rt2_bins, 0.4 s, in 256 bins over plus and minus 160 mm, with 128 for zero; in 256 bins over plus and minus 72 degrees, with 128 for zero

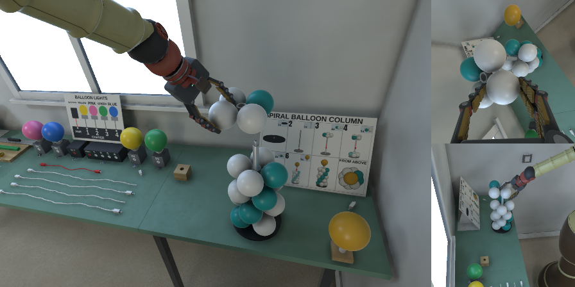R 651 80 460, 55 -14 -83, -82 11 -56, 78. Camera 192 -329 822, 57 56 -60, 63 -77 -10

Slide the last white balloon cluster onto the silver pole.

0 135 111 128 128 128 123 119
